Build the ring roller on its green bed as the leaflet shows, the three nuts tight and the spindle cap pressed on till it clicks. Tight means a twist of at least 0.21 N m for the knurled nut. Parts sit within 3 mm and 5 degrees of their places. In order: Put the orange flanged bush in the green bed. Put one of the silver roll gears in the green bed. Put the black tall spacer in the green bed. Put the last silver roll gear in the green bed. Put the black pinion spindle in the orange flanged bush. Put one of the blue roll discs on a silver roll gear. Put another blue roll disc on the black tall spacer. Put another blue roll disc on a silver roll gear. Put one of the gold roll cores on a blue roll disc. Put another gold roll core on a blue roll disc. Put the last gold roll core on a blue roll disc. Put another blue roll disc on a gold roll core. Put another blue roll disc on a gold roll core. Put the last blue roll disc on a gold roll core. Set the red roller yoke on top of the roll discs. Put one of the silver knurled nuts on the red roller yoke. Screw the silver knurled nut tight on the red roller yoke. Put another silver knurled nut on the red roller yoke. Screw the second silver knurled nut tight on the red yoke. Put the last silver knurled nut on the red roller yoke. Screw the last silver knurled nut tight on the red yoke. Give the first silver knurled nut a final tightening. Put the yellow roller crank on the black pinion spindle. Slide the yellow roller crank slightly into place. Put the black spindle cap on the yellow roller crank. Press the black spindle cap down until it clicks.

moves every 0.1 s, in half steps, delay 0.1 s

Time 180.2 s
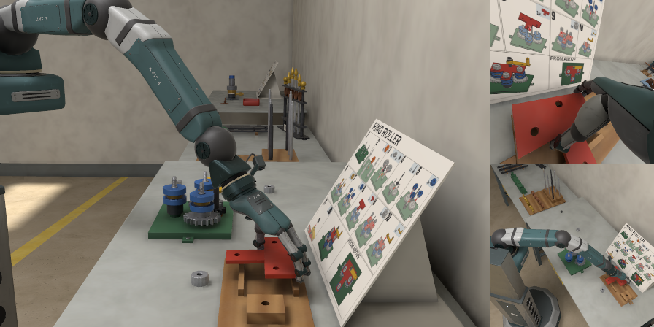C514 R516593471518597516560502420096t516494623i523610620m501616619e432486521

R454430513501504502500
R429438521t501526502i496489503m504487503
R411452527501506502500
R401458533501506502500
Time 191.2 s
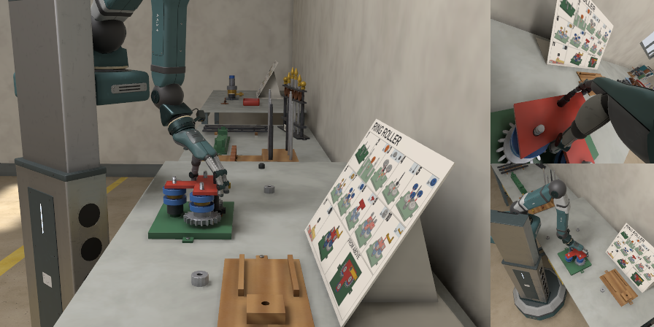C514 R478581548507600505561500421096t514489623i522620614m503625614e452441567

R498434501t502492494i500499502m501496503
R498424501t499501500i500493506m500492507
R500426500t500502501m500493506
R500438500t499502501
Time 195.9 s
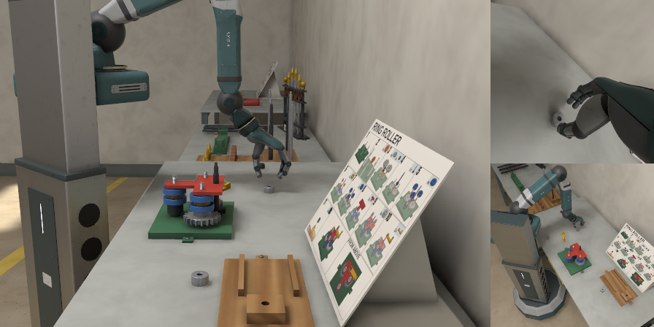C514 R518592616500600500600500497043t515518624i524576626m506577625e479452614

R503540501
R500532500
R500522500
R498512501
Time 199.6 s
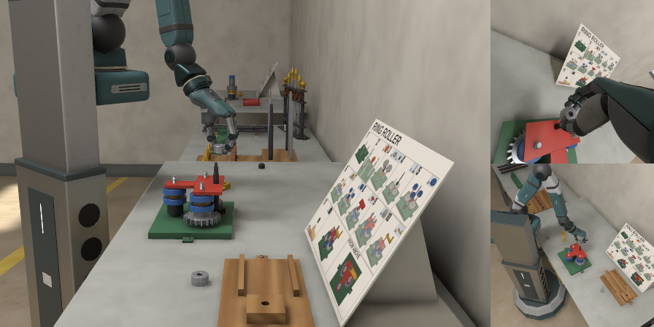C514 R485559554500600500577500436024t515526624i524564625m506566625e441422585

R465552437500518500500
R474554455500512500500
R482542466498508501500
R489524481
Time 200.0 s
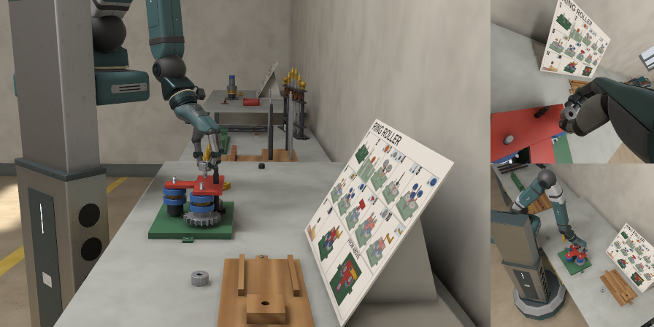C514 R478568541500600501567500426024t515526624i524564625m506566625e442429574

R493508492500502500500
hold
hold
hold
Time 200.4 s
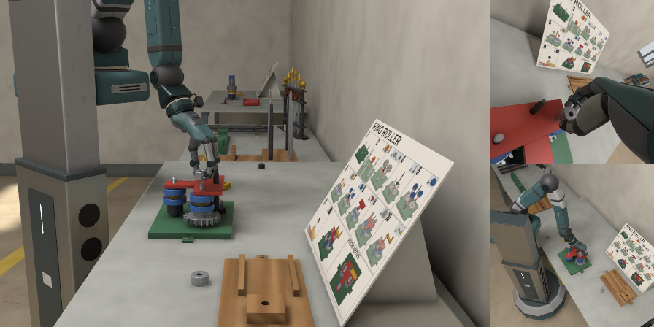C514 R476571539500600500565500424024t515526624i524564625m506566625e443431571

hold
R502500499
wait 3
R498504501
R498508504
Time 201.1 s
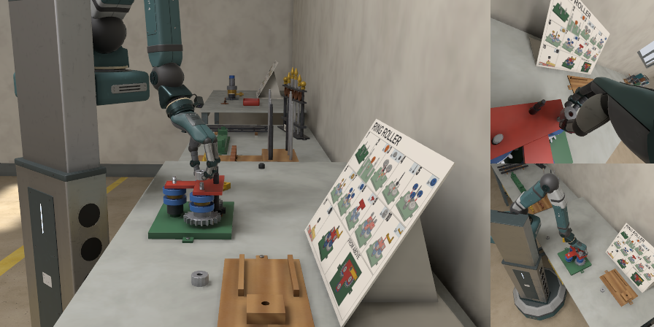C514 R476571539500600500565500424024t515526624i524564625m506566625e443432571

R498510504
R499512503
R500512500
R500512500
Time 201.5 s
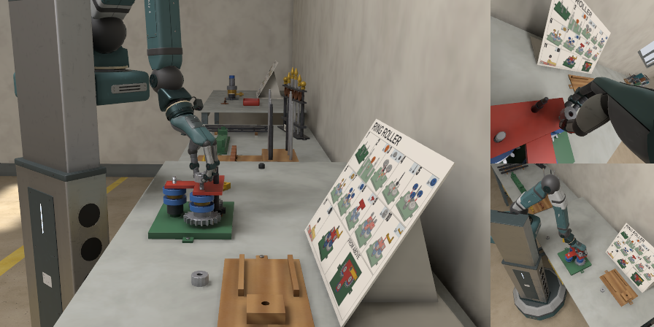C514 R476573539500600500565500424024t515526624i524564625m506566625e444433570

R500512500
R500510500
R500506500
hold
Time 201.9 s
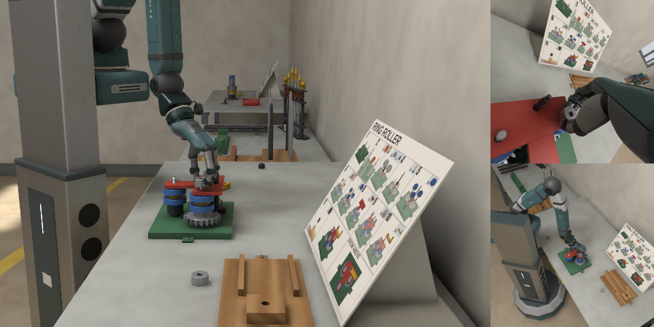C514 R476575539500600500565500424024t515526624i524564625m506566625e446435568

hold
Rt501512497i498493498m500495498
Rt500504499i499498499m500498499
Rt500499500i500501500m500501500
Rt500497500i500503500m500503500
Rt500495500i500505500m500505500
Rt500490500i500512500m500510500
Rt500494500i500510500m500508500
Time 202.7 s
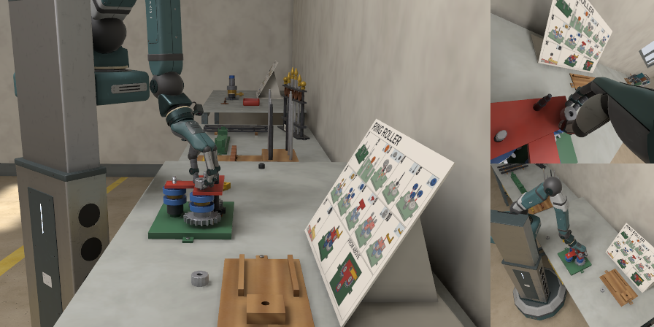C514 R476575539500600500565500424030t515523624i524568625m506569625e446436568

Ri500506500m500504500
hold
Ri500499500
R500498500497500499500
R498496501491500493500
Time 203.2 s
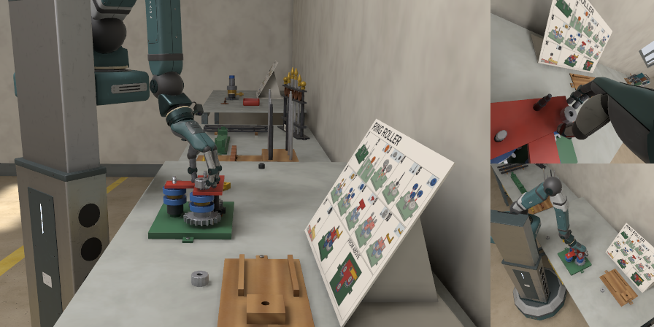C514 R476575539500600500566500424044t515517624i524577625m506576625e446436568

R497494499483500487500
R497494499480500482500m501500500
R499494498479500480500
R500494500480500482500
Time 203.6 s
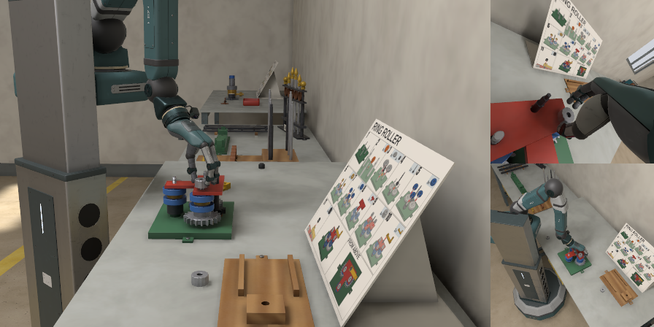C514 R476574539510599489565485425044t515517624i524576625m506576625e447438566

R503494501481500483500
R523496500487494489500
R546500499495492496500
R551500480499494498500
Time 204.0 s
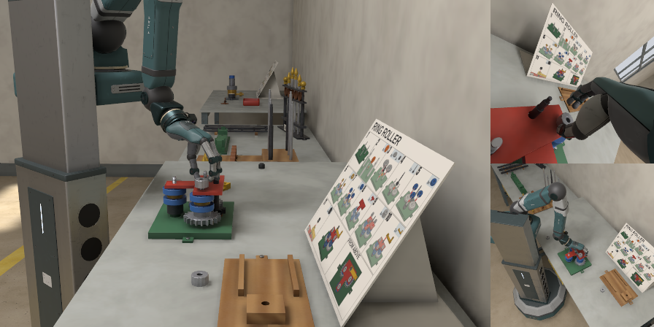C514 R479573538519596478564471429047t514514624i524576625m507576625e450443564

R540500458500500500500t501506500
R505500441500508500500t498508500
R469500444500514500500t495508499
R442502481500514500500t491505499
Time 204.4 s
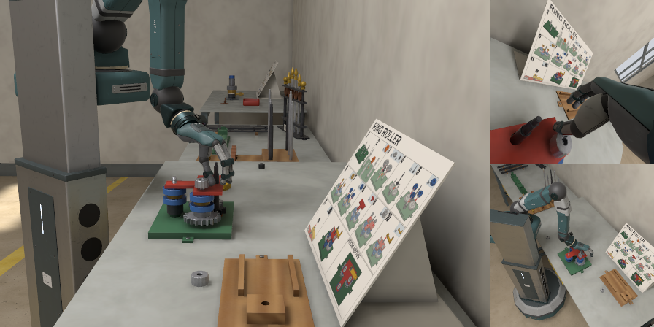C514 R484573530519596478562471428041t522519625i524576625m507576625e450443564

R438502520500508500500t492499500
R466502552500498500500t495496500
R503502561498490501500t498493501
R534502543500486500500t502495501
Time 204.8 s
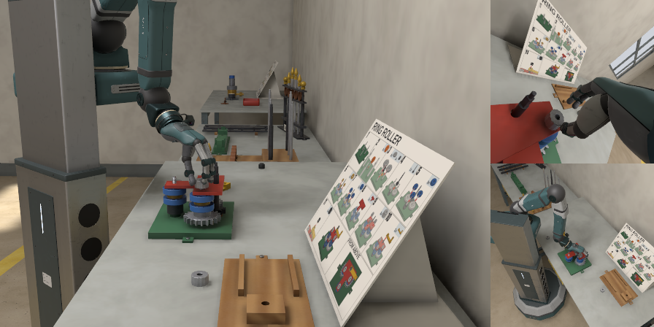C514 R475573534519596477560470426039t509522623i524576625m507576625e447443561

R553502515501486502500t506496501
R554502482t508500501
R542502457500500500500t508506500
R507502440499510498500t503511500
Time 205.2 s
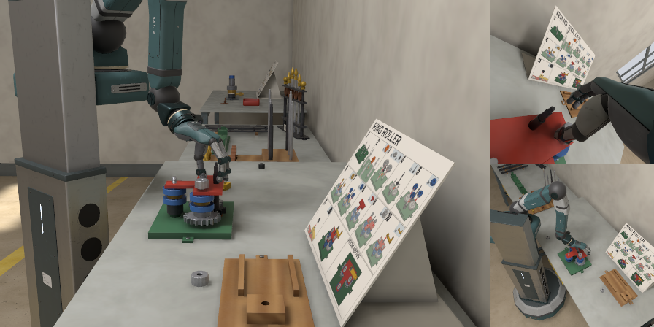C514 R484573536519596479566471430053t518508625i524576625m507576625e451443565

R471502443499514498500t496512499
R445500477500514500500t490508499
R439502519500508500500t488499500
R469502553498498501500t492495501
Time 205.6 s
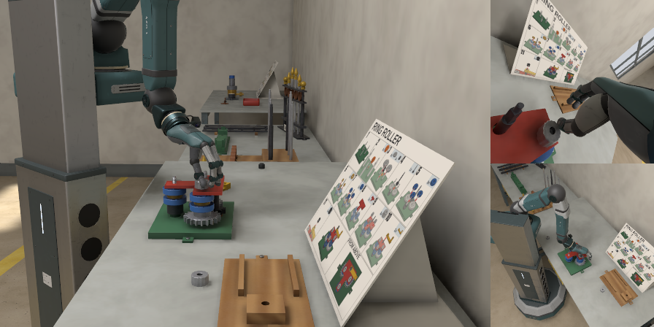C514 R477573528518596477559471424035t519526623i524576625m507576625e447443561

R502504563498488501500t495492501
R535502544501484502500t499493501
R552502518501486502500t505495501
R555500484t507499501
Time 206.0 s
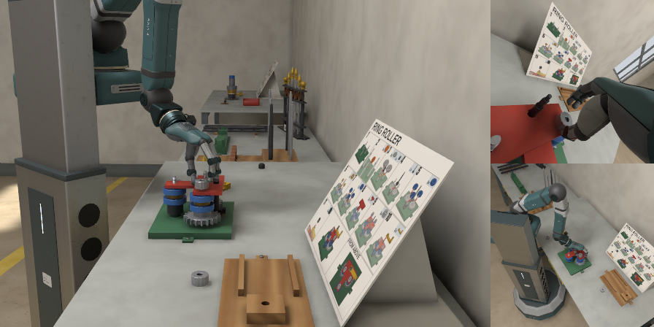C514 R479574538519596478564471429047t507514624i524576625m507576625e450444563

R544502456501500497500t509505501
R508502439501510497500t504511500
R472502440499514498500t497514499
R444500475500514500500t492510499
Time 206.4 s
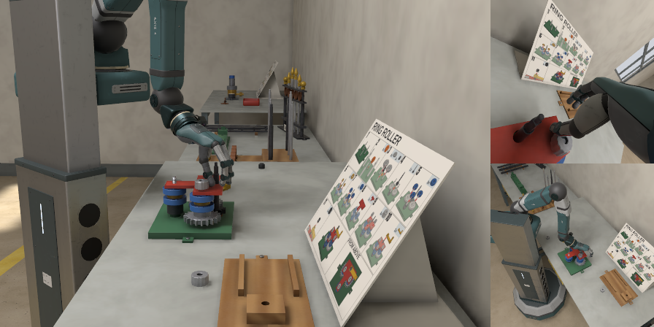C514 R484574530519596478562471427044t529517624i524576625m507576625e451443564

R439502519500508500500t490500500
R469502553498498501500t491496500
R505504564498488501500t493492501
R536504546500484500500t498491501
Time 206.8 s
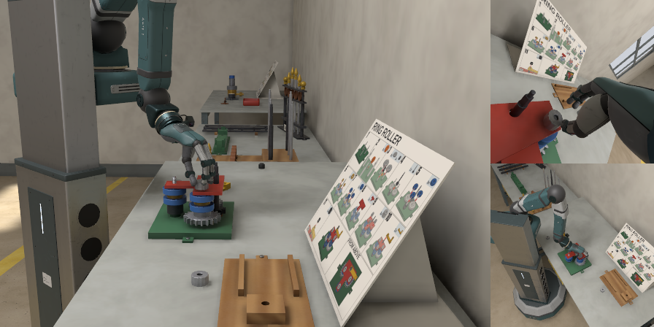C514 R475574534519596477560471426036t510525623i524576625m507576625e447443561

R552502518500486500500t505493502
R554502482t508498501
R544502456500500500500t510505501
R508502439500510500500t506512500
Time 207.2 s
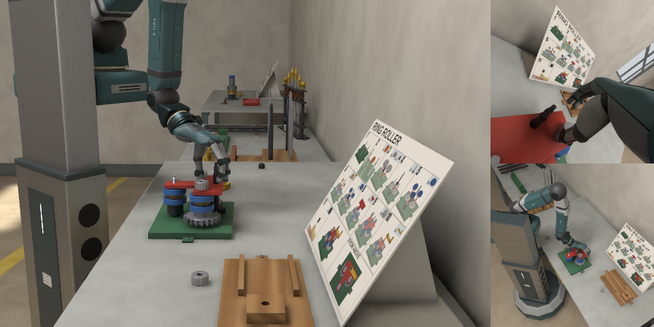C514 R483574537519596479566471430057t515504624i524576625m507576625e452444565

R473502442499514498500t498516500
R445500474499514498500t489513500
R439502519500508500500t486502500
R469502553498496501500t490496500
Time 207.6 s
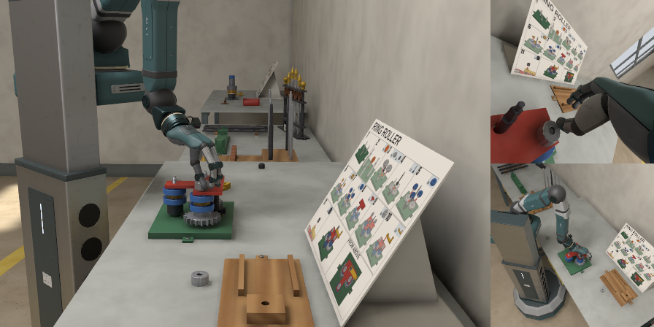C514 R477574528518596477558471424035t520526624i524576625m507576625e448444561

R501502564498488501500t493493500
R512502544t498492501
Rt504494501
Rt505496501
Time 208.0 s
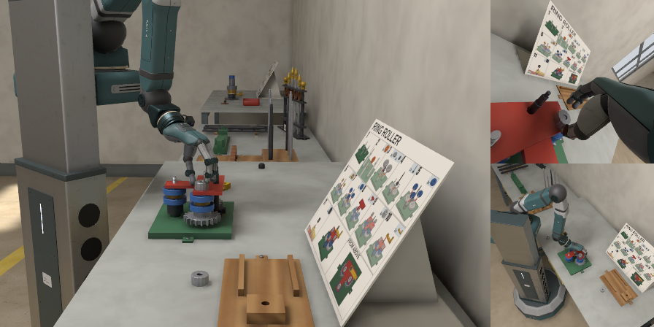C514 R476574538519595477562470428042t509519624i524576625m507576625e450444562

Rt504498500
R505500501501498502500t504500500
R525502504501494502500
R546502499500492500500
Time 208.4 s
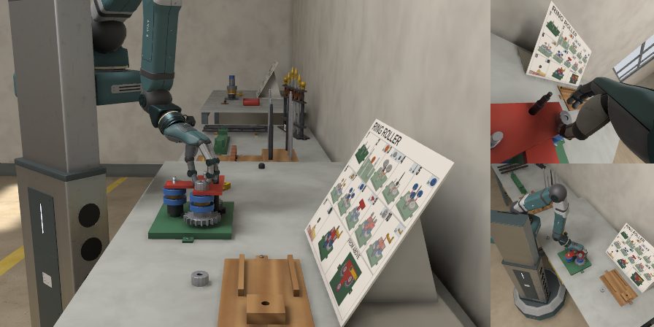C514 R477574538519596478563471428045t514516624i524576625m507576625e450444563

R551502480
R539500456499500498500t501506500
R503500442500508500500t498508500
R468500445500514500500t495508500
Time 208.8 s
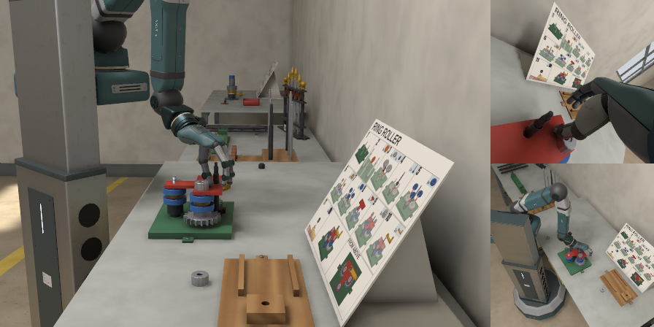C514 R485575533520596478564471429047t521514625i524576625m507576625e452444564

R443500478500514500500
R439502519t489498500
R466502552498498501500t493495500
R495502563498490501500t497493500
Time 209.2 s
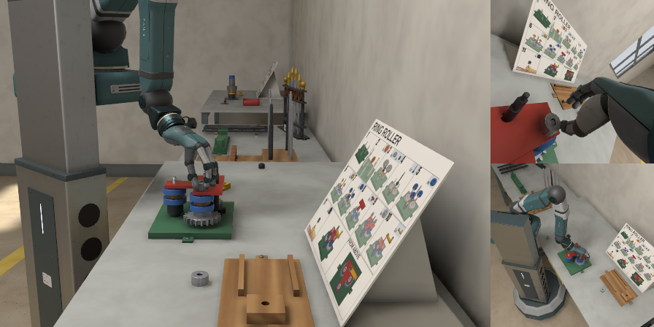C514 R475574531518596477559471424038t513523624i524576625m507576625e447444560

R505500548t500494500
R497500527501494502500t504496501
R497502511499492510500t504498500
R500504504496484521500t504500500
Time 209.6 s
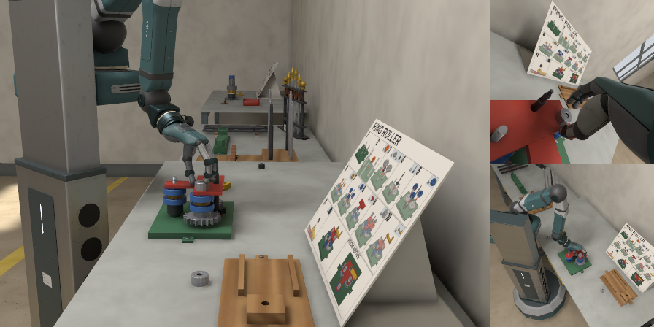C514 R475575539518596478563471428044t512517624i524576625m507576625e450444562

R505504501495478526500
R507502500493476527500
R506504499495476526500
R506504499495476526500
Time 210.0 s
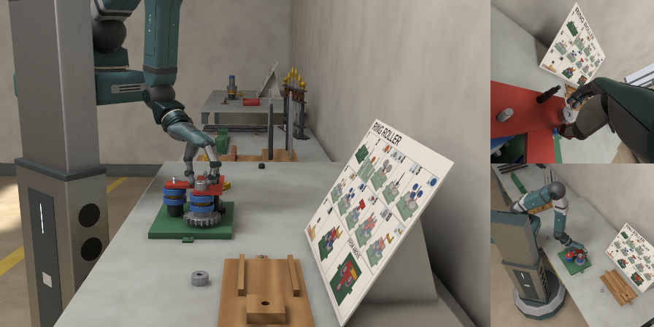C514 R475575539504597475578481440044t515517624i524576625m507576625e450441565

R505504501495476526500
R505504501495476524500
R505504501496478521500
R504504500497480518500
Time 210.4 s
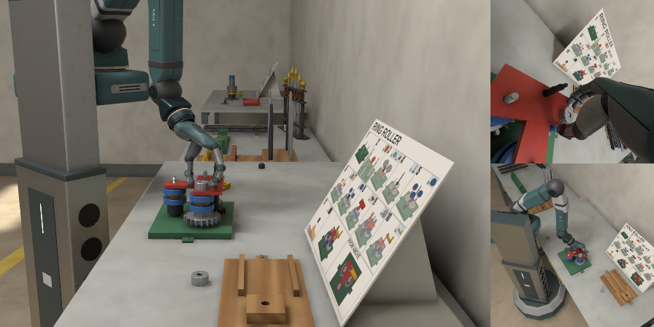C514 R476576539492595471589494455044t515517624i524576625m507576625e449439567

R503502501500488512500
R500500500500496504500
hold
hold
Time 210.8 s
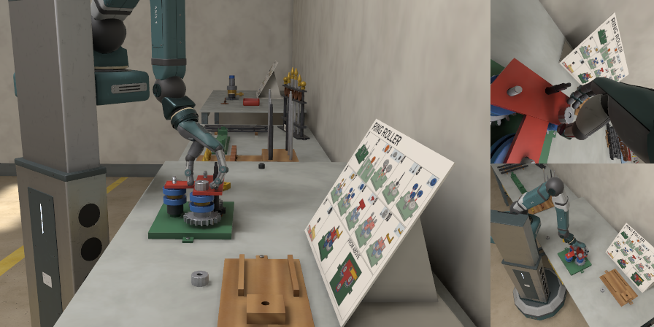C514 R476576539487594470592500461044t515517624i524576625m507576625e449438568

Rt500505500i500495500m500495500
hold
Ri500495500m500495500
Rt500504500i500495500m500495500
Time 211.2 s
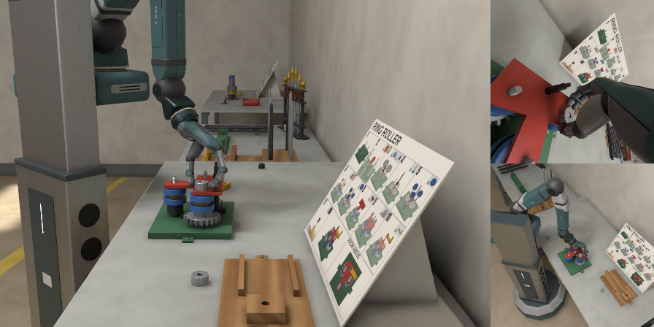C514 R476576539487594470592500461036t515521624i524572625m507572625e449438568

Ri500495500m500495500
Rt500503500i500495500m500495500
Rt500499500i500494500m500495500
R500502500i500494500m500495500
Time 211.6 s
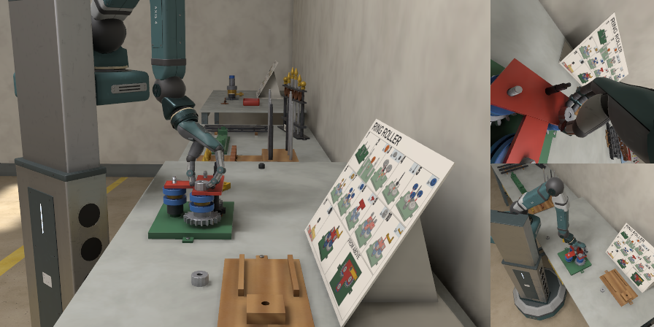C514 R476576539487594470592500461029t515523624i524567626m507566625e449438568

Ri500494500m500499500
Rt500505499i500498499m499498499
Rt501513498i499496498m499496498
Rt502520496i499492497m499492497
Rt502520495i498491497m500491496
R499502498505508497500i498490497m500490496
